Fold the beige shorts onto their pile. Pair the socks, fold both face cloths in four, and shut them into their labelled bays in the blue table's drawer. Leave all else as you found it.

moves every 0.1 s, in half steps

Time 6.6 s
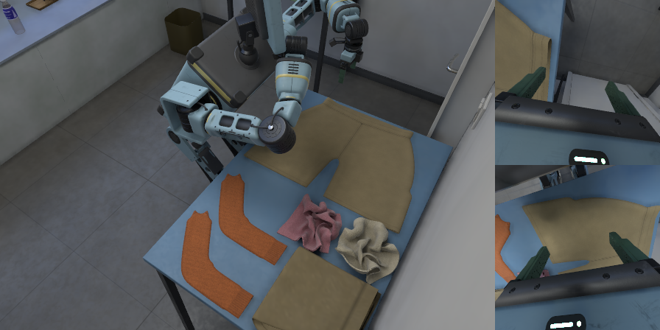C551 R531735521499600503560498580110e514711451 L598763588499600500556500583110e569711659

B503507500
B503508500
B504509500
B504509500
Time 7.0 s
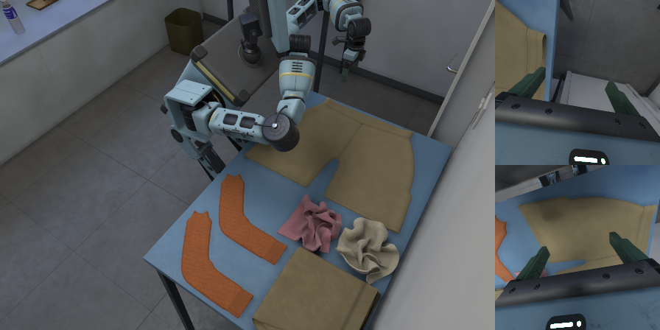C551 R535735523499600503560498580110e517711453 L601763590499600500556500583110e572711661

B504509500
B504509500
B504510500
B504510501
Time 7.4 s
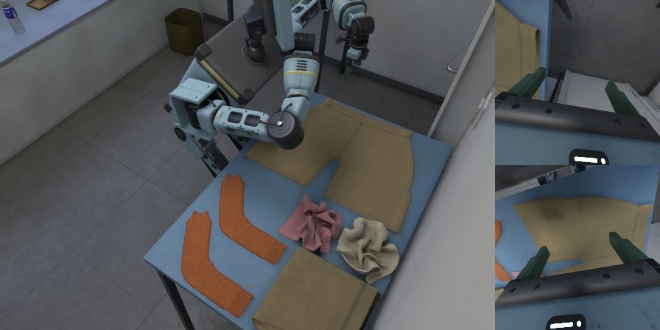C551 R538735525499600503560498580110e520711456 L605763593499600500556500583110e575711664

B504510501
B504510500
B505510500
B505510500
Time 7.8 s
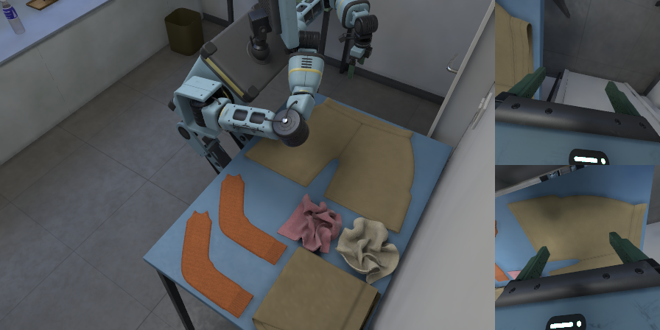C551 R542735528499600503560498580110e525711458 L608763596499600500556500583110e579711666

B504510500
B504509500
B504509500
B503508500
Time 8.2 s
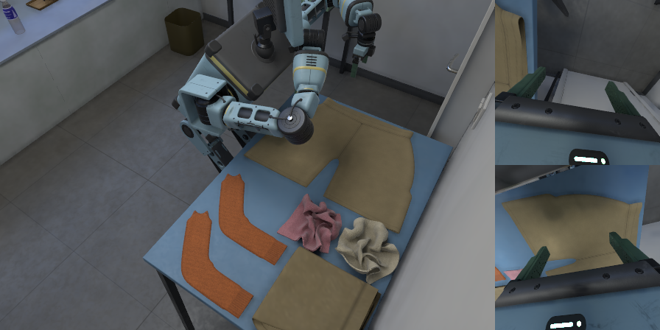C551 R546735530499600503560498580110e528711460 L612763598499600500556500583110e583711669

B503508500
B503507500
B503507500
B503506500
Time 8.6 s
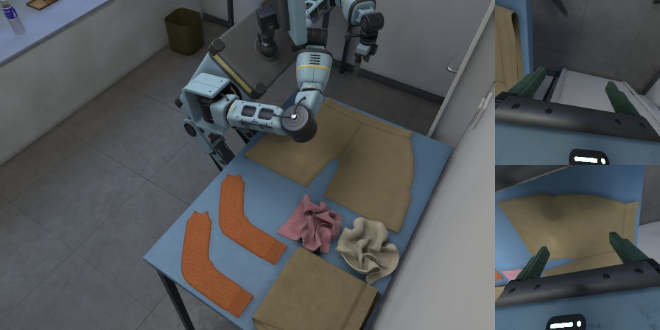C551 R549735532499600503560498580110e531711462 L615763600499600500556500583110e586711671

B503505500
B502505500
B501504500
B501503500
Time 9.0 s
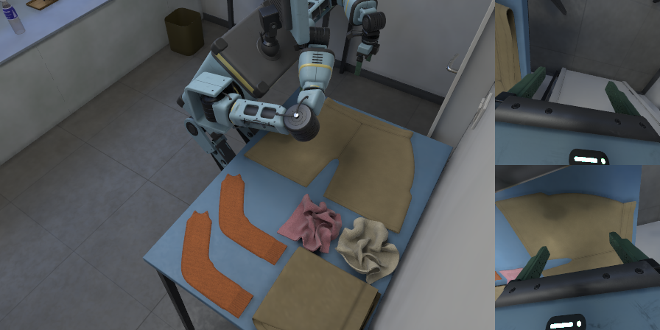C551 R551735533499600503560498580110e533711464 L617763601499600500556500583110e588711672

hold
B501501500
hold
hold
hold
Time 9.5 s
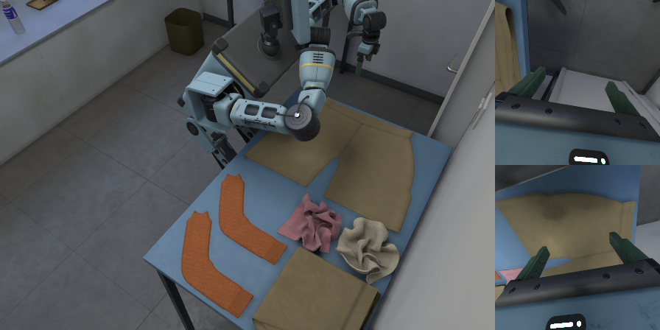C551 R551735533499600503560498580110e534711464 L617763601499600500556500583110e588711672

hold
hold
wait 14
R508504485499500498500e488488486 L503500485499500498500
R514508467498500496494e473478467 L505500468498500496494
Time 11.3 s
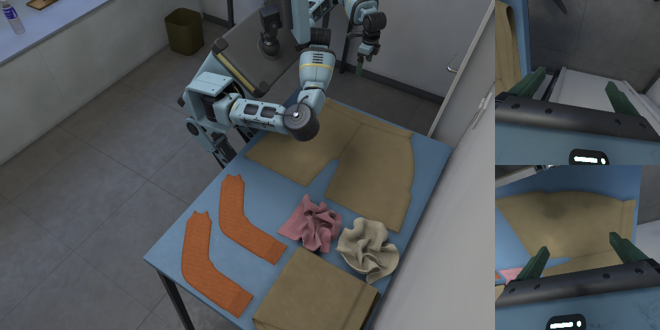C551 R552735533500600502559498580110e533710463 L617764600500600500556500583110e589709671

R520512448495500496500e461468457 L506498449498500496500
R525514437494500494493e453462455 L507500437497500495495
R532516428493498492500e445458453 L509502429495502496500
R535518422493498490495e440460453 L513500423494502494495
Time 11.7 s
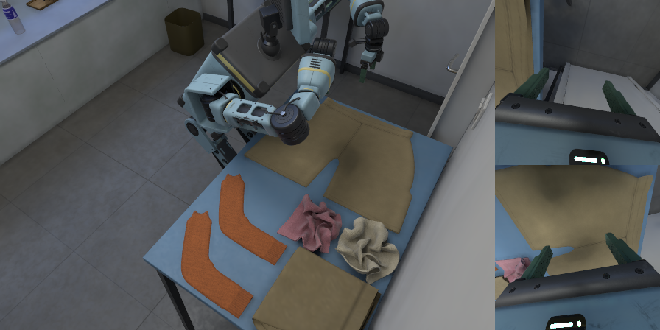C551 R558738518505600498559499581093e523702453 L619764585503600498557500582094e593695660

R538522418493500490500e452486458 L512502421494500494500
R539522420493500490495e467510464 L513502423494500494495
R539524422493498490500e472522465 L513504427494500494500
R539524422493498490495e473524467 L514504429494502494494
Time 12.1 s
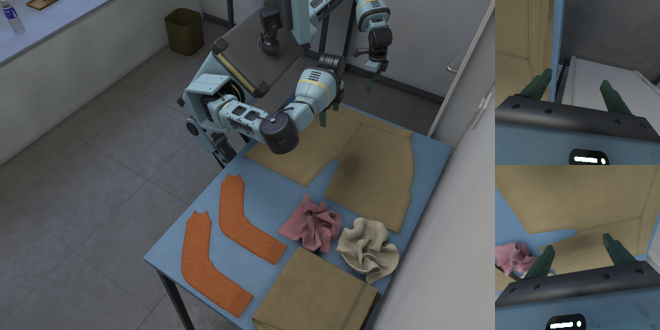C551 R566743500512599492558499581083e515702445 L622765569508600495556500583083e598686645

R539522424493500490500e475524470 L516504432494502494500
R540524424493500490495e477524474 L518506436496500493495
R541526425493498490500e479520477 L519506439496500493500e519500447
R541526425493498490495e480518479 L522504440494500494495e525516457
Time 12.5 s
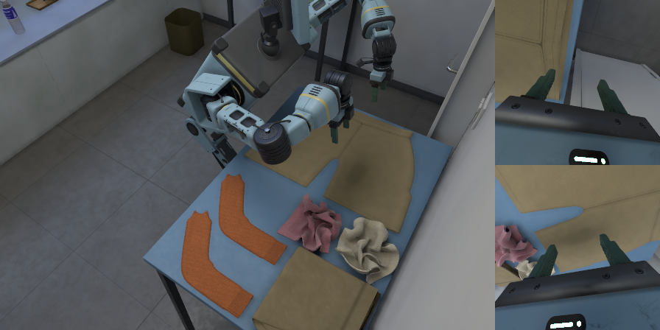C551 R574748486518598488558500582078e510707439 L625766557512599492557499582078e602684631

R542526427493500490500 L524506444494500494500e527526465
R545526428493500490496 L527508449494502494496e523526467
R546528430493500492500 L527508453494502494500e521528468
R546528430495500491497 L531506456496500493497e521530471
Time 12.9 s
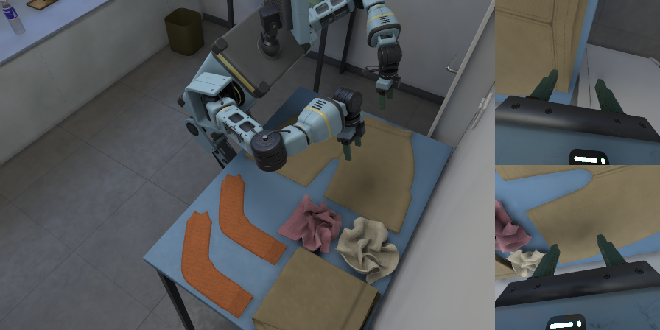C551 R584755468524595483558500582066e507712436 L632767544516598488558500582066e607689624

R546528430495498491500 L532508458497500495500e521532471
R546530430493498492497 L532510458496500497497e520532469
R547530431493500492500 L531512461496500497500e516526466
R547534431495500491497 L532514462497500495497e514526467
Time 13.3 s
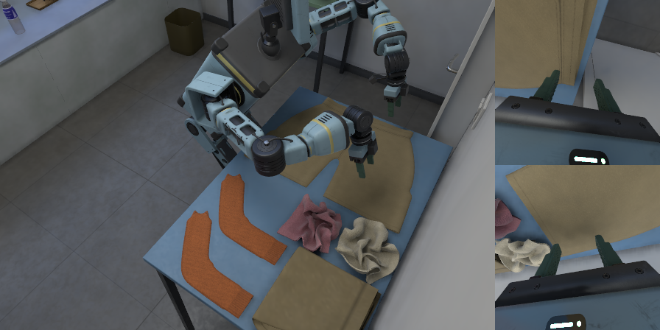C551 R594761453530593479557500582060e507716435 L638770535519597486557500582060e611696617

R547532431495500491500 L532516462497500495500e514532467
R547534431495500491497 L530516463498500496497e513534470
R548534433495500491500 L528518464498500496500e511530469
R548534433495500491497 L528518464497500495497e510530467
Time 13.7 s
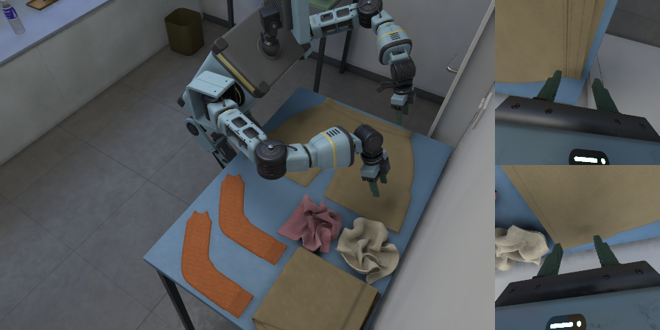C551 R604769437535591476557500582054e509721436 L645773528522596485557500582054e614702610

R549536435493500492500 L527522465495500496500e511536469
R549536435494500494497 L529522469e509538475
R546534441496500493500 L526520472498500496500e508542477
R540532449496500493500 L522518474498500496496e509550479
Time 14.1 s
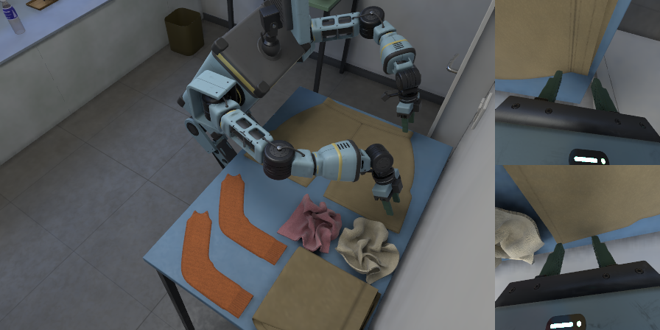C551 R613776425538588473557500582051e515727440 L650777521524596484557500582054e616711604

R534524459496500493500 L517514477
R527516470497500495500 L513510486499500498500
R515508485e510506510 L508504493e505548502
Re505500504
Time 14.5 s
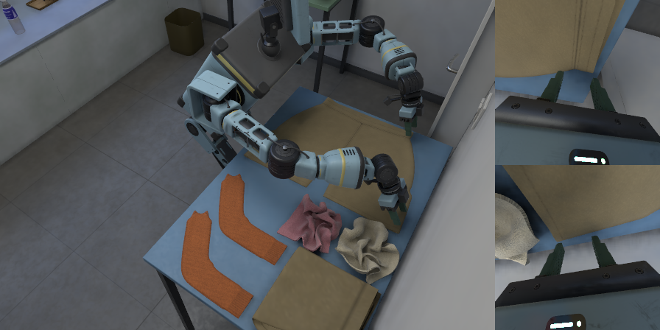C551 R618780418541587472557500582051e519730443 L652780518525595483558500582050e617719601

hold
hold
hold
L500502500
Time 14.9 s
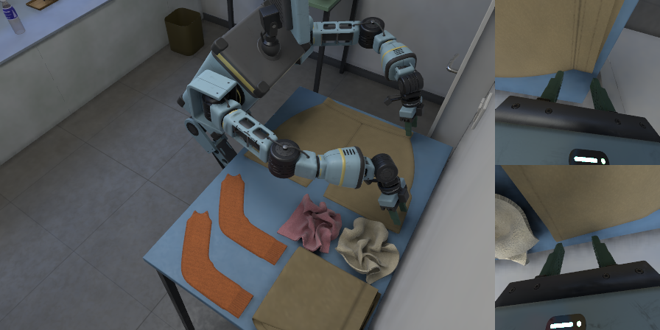C551 R618780418541587472557500582051e519730444 L653780518525595483558500582050e617721601

L500502500
hold
hold
R501504497 L499506498
R502508495 L497510499
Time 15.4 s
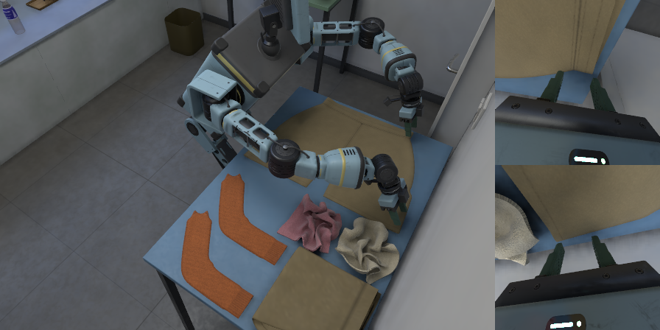C551 R618780418541587472557500582051e519730444 L653781518525595483558500582050e617721601

R503514494 L497516499e501516502
R502516492 L497518499e501518502
R501518490 L499520498e500520504
R501516490 L499518498e500518504
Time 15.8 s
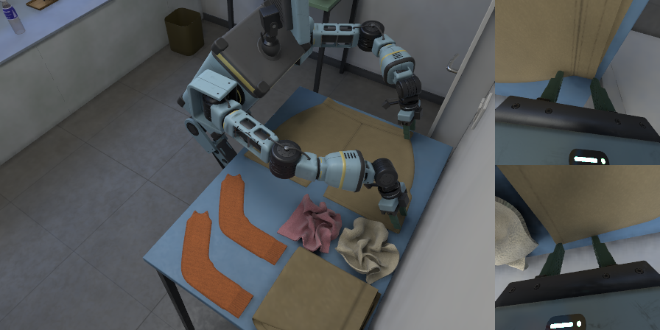C551 R618784416541587472557500582051e520732444 L652785518525595483558500582050e618724601

R501514493 L497516499e500514500
R503510496 L499510498e499512503
L500506500
hold
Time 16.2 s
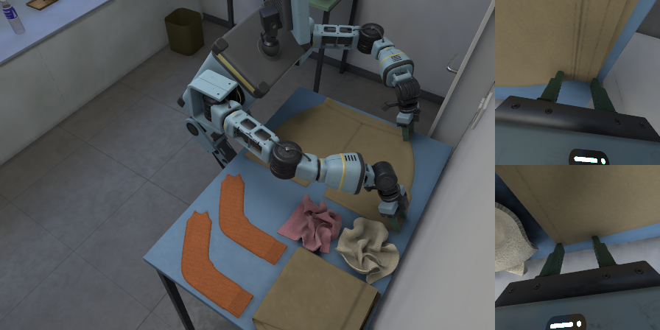C551 R619786415541587472557500582051e521733445 L652787518525595483558500582050e618727601

R499496498500500500497 L500498500
R499500498500500500496
hold
R501500502500500500503
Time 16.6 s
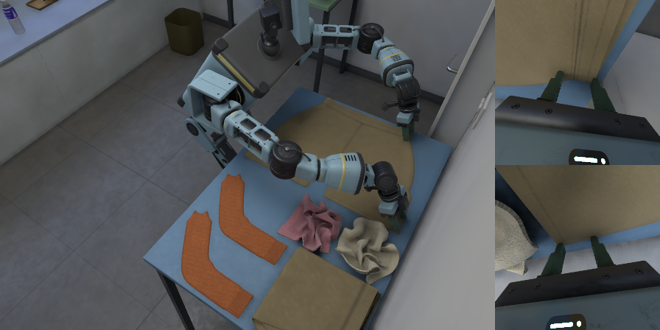C551 R619786415541587472557500582047e521733445 L652786518525595483558500582050e618727601

R500500500
R500500500
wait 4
L500498500
hold
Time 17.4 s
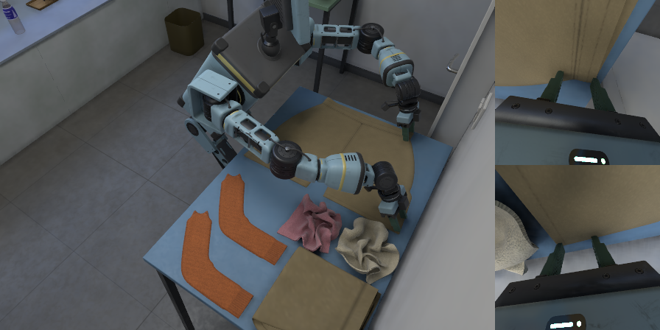C551 R619786415541587472557500582050e521733445 L652786518525595483558500582050e618727601

hold
hold
R500502500 L500502500
R500504500 L500504500
R500506500 L500506500
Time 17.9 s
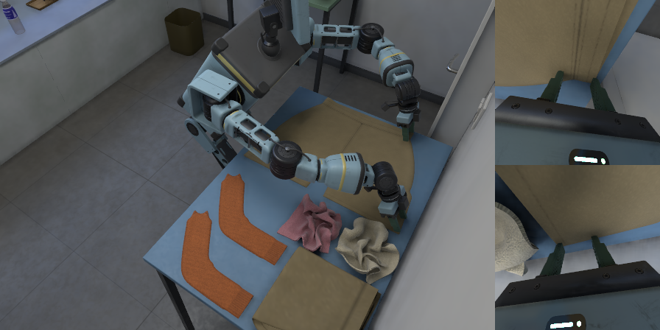C551 R619786415541587472557500582050e521733445 L652787518525595483558500582050e618727601

R500508500 L500508500
R500508500 L500508500
R500510500 L500508500
L502508499
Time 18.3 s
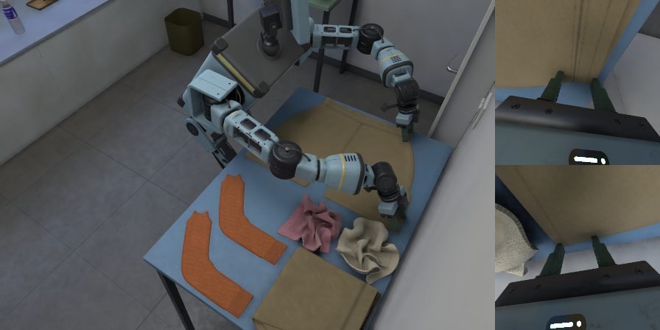C551 R619786415541586471557500582050e521734445 L652788518525595483558500582050e618728601

L502508499
hold
L500506500
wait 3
L502508499
hold
hold
R500510500501500502495 L500508500500500500495
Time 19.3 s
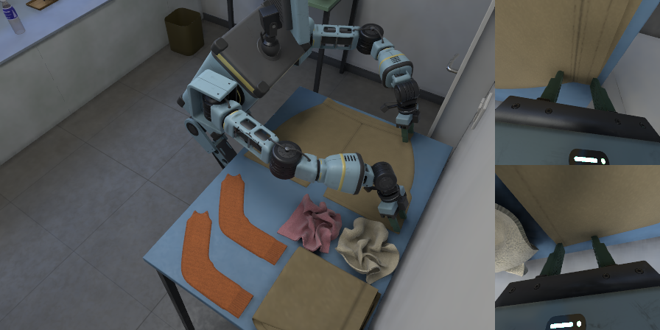C551 R619786415541586471557500582050e521734445 L652788518525595483558500582050e618728601

hold
R500510500500500500495
hold
R499510498501500502494 L502510499498500501494
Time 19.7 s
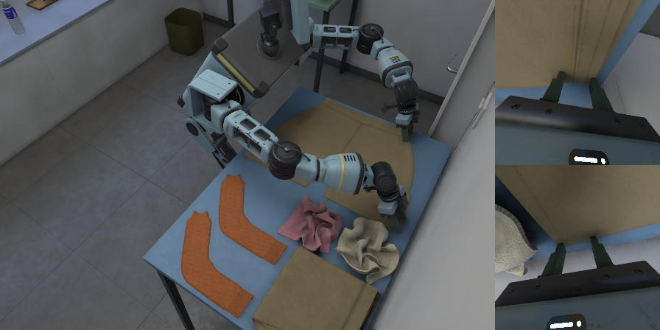C551 R619786415542586471557500582046e520734445 L652788518526595482558499582045e618728601

hold
L500508500501500502500
hold
R499512498501500502495 L500510500501500502495
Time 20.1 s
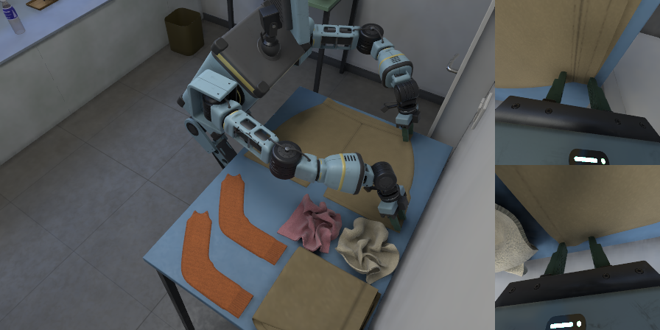C551 R619786415542586471557500582040e521734445 L652788518526595482558500582040e618728601

hold
R499510498
hold
R501510497501502502494 L500508500500500500495
hold
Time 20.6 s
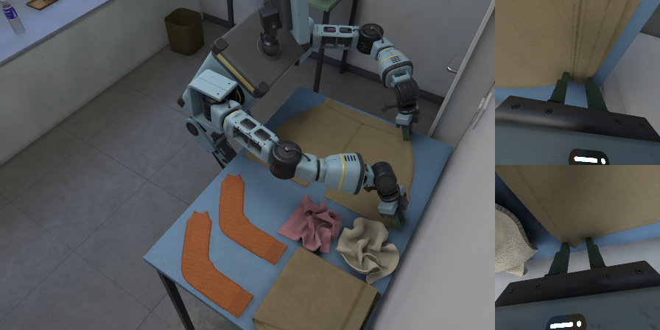C551 R619786415541586471557500582030e521734445 L652788518526595482558500582031e618728601

R500510500500500500500
L500510500
R499510498501500502494 L500510500501498502494
hold
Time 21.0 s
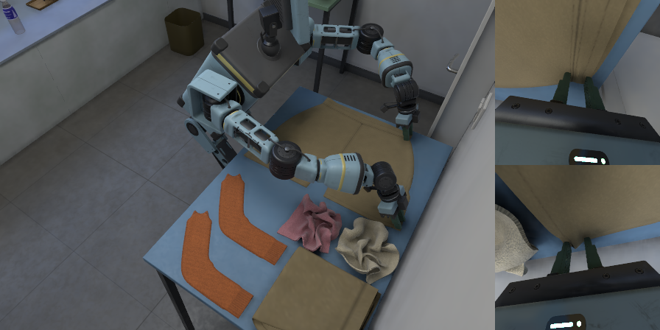C551 R619786415542586471557500582025e521734445 L652788518526595482557500582026e618728601

L500508500501500502500
hold
R499512498500500500495 L500510500501500502494
hold
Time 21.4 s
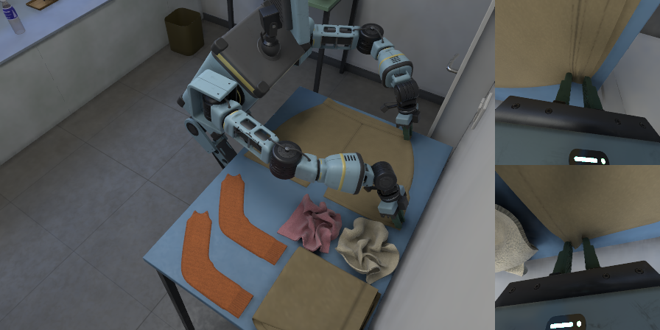C551 R619786415542586471557500582020e520734445 L652788518526595482557500582021e618728601

R499510498
hold
R501512497501500502494 L500508500500500500494
hold
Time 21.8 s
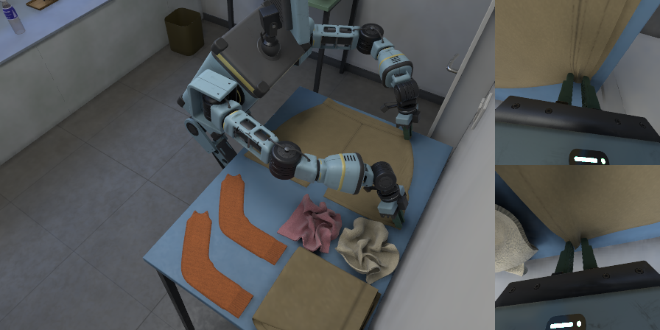C551 R619786415542586471557500582015e520734445 L652788518526595482557500582015e618728601

hold
R499510498 L503510501
R499510498501502502495 L503510501501500502495
hold
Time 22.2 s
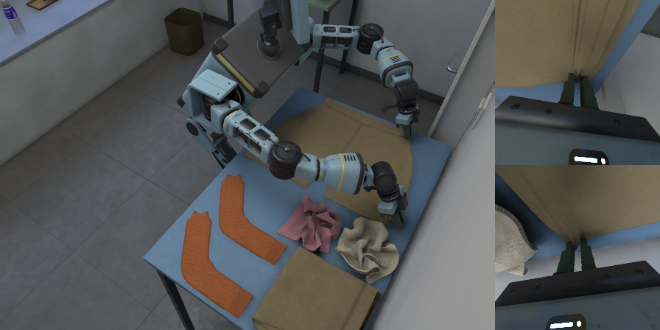C551 R619786415541586471557500582012e521734445 L652788518525595482557500582012e618728601

R501512497
L500510500
R501510497501500502495 L500510500502500499496
hold
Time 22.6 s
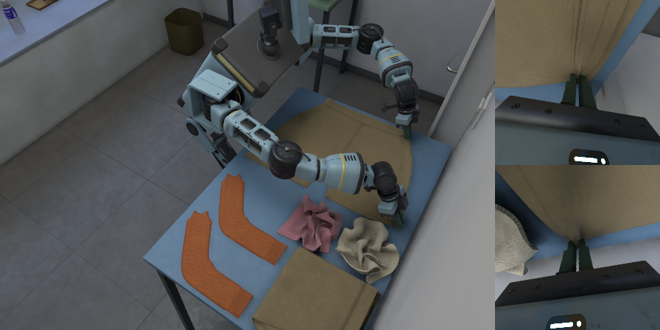C551 R619786415541586471557500582006e521734445 L652788517526595482557500582007e618728601

L501510502501500502500
hold
hold
R499512498
hold
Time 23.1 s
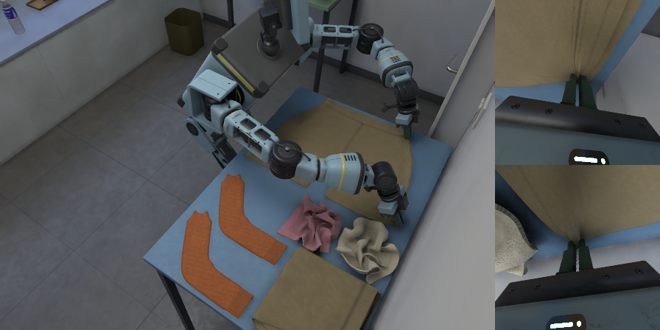C551 R619786415541586471557500582006e521734445 L652788517525595481557501582007e618728601

hold
hold
hold
R501510497
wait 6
R500512500
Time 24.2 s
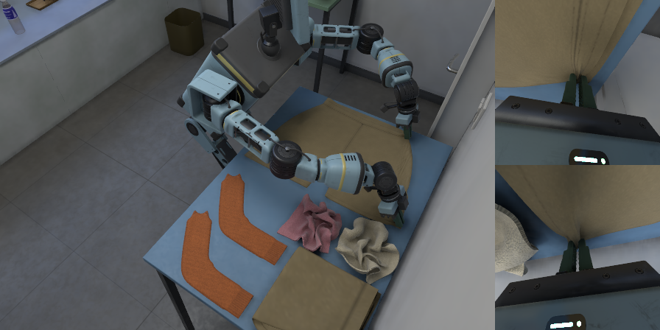C551 R619786415541586471557500582006e521734445 L652788517525595481557501582007e618728601

hold
R501510497
hold
hold
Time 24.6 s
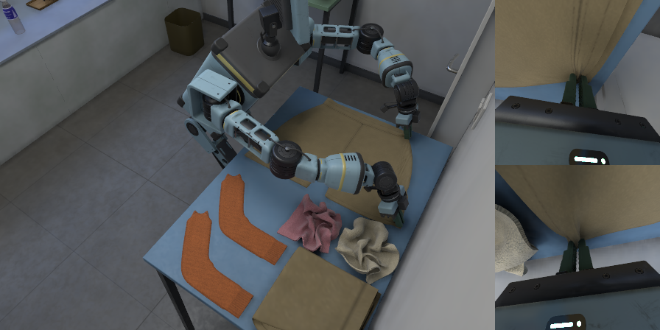C551 R619786415541586471557500582006e521734445 L652788517525595481557501582007e618728601

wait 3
R499512498
hold
hold
R501510497
hold
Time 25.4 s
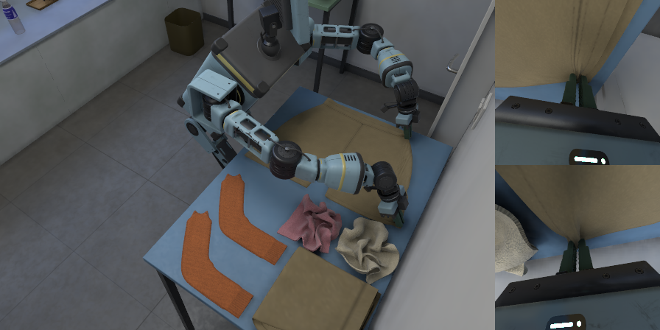C551 R619786415541586471557500582006e521734445 L652788517525595481557501582007e618728601

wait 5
R499512498
hold
hold
R501510497
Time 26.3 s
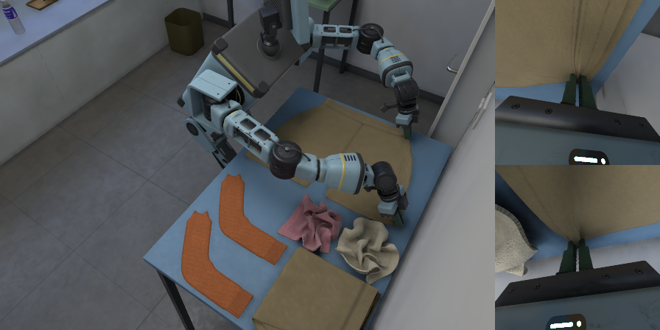C551 R619786415541586471557500582006e521734445 L652788517525595481557501582007e618728601

hold
hold
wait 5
R499512498
hold
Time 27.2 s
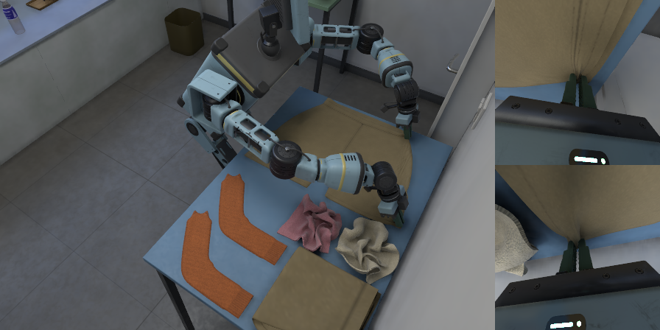C551 R619786415541586471557500582006e521734445 L652788517525595481557501582007e618728601

R501510497
hold
hold
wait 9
R496504500 L500506504e500512504
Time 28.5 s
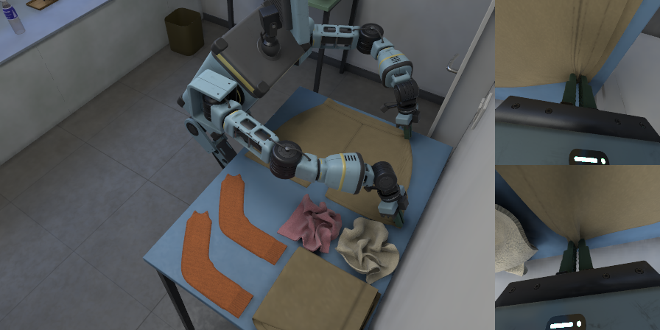C551 R619786415541586471557500582006e521734445 L652788517525595481557501582007e618728601

R493496504501500502500 L498500505503500501500e500504504
R488486504 L495492507e500488504
R487474505504500503500 L491484509e501478502
R484466509 L491478509503498501495
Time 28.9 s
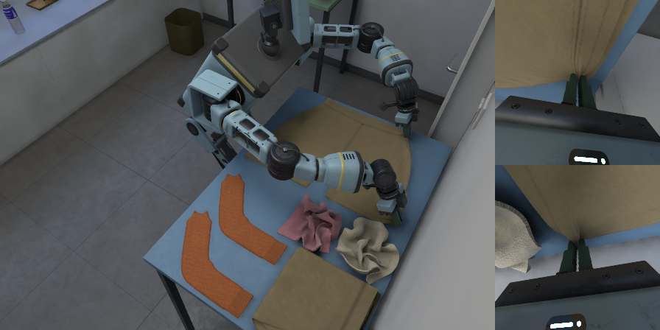C551 R617783417540587472557500582006e519731443 L650786518525595482557500582006e618726603

R483464511502500504500 L491476509
R482466510502502504500 L491478509501500502500
R486470508502502504500 L492478511501500502500
R489476508502500504500 L493482508
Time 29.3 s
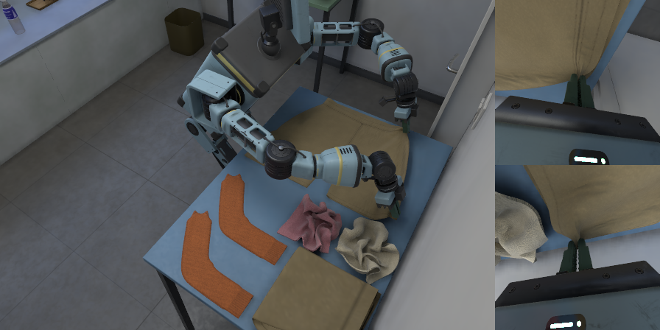C551 R613776419538589474557500582006e516727441 L649782520524596483557500582003e618723604

R491480505 L496488505503500501500
R494490501501500502500 L497494504
hold
hold
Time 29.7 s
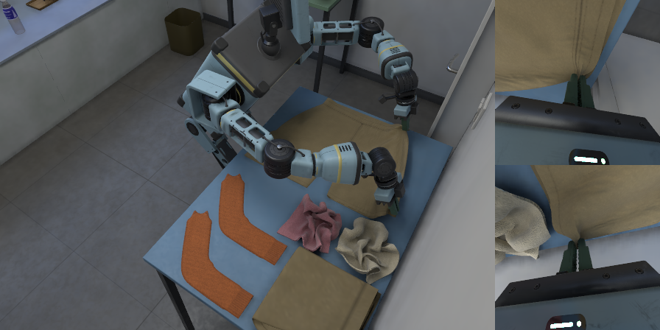C551 R612774420537589474557500582006e515726440 L648780521524596484557499582003e618722605

hold
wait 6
R496492502 L498496501500500500500
R492480507 L495490503
R488468511501500502500 L491482505
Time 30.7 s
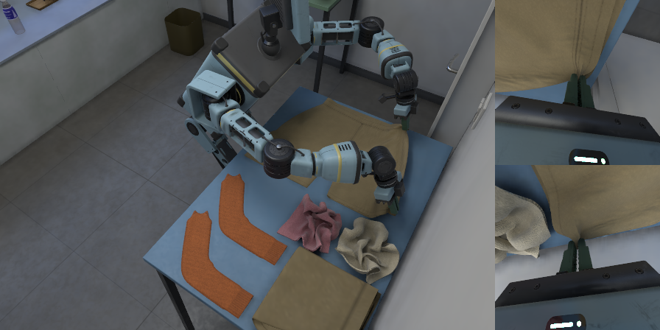C551 R612772420537589474557500582006e514725440 L647779521524596484557499582003e618722605

R484462513 L489478506
R481458515502500504500 L488476507
R477456517 L486476508500500500500
R476454520502500504500 L483476507
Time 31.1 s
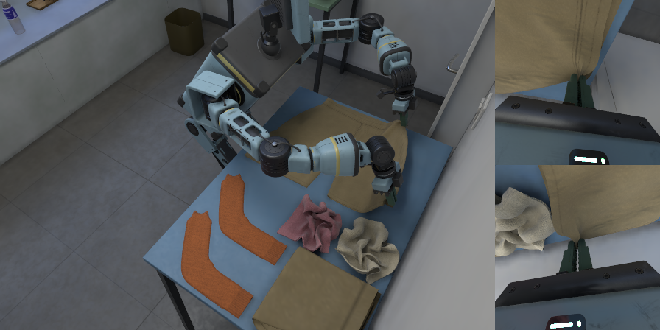C551 R608763424536590475557500582006e511720438 L645774522524596484557499582003e618719607

R475454521 L483476507498500501500
R473454521502500504500 L484478509
R473456521 L484478509e500496513
R472458520502500504500 L484478509499500498500
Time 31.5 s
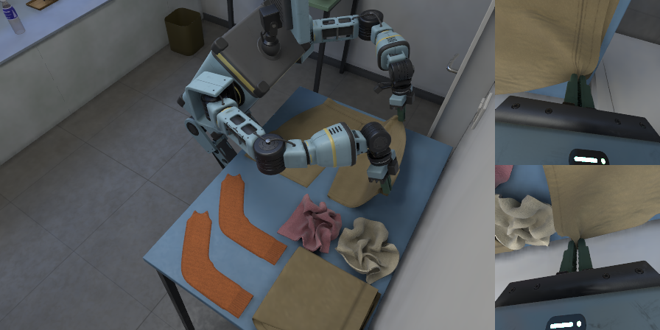C551 R602753428534591476557500582006e508715436 L641769524524596483557500582003e618717610

R470460521 L484480509498500496500
R471460522501500502500 L484482509
R469460523501500502500 L482484510499500498500
R468462524502500504500 L482484510499500498500
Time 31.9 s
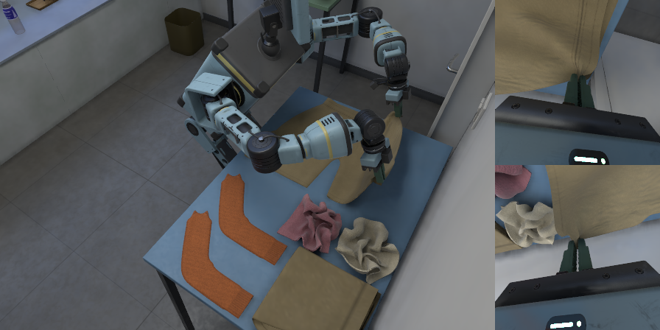C551 R596745432533592477557500582006e504711435 L638766526525595482557500582003e617715613

R467464523 L484484509498500496500
R468468522501500502500 L485486510
R470470521501500502500 L487488509499500498500
R476476518 L489490506
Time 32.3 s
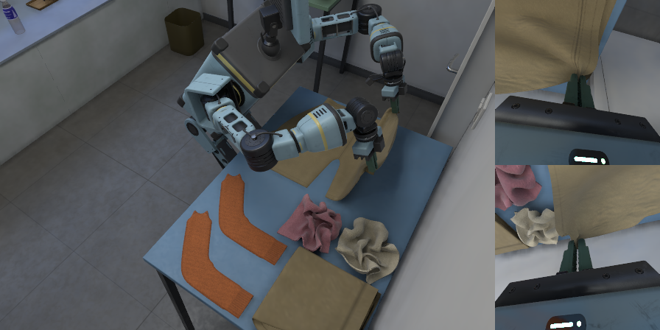C551 R589737438532592478557500582006e500708433 L635762528527594481557500582003e617713615

R482484512501500502500 L491494505499500498500
R490492507
hold
L500500500
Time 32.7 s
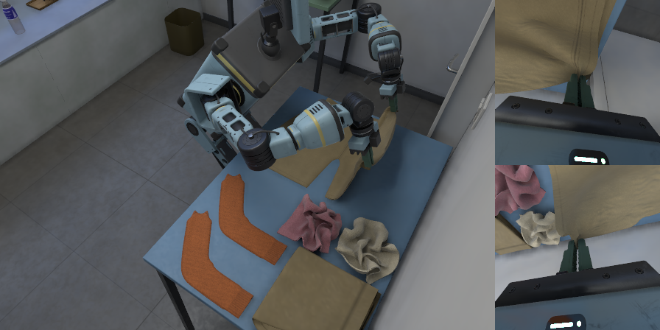C551 R586735440531593478557500582006e498707433 L633761529528594481557500582003e617713616

hold
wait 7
B496500500
B486500500
B472500500
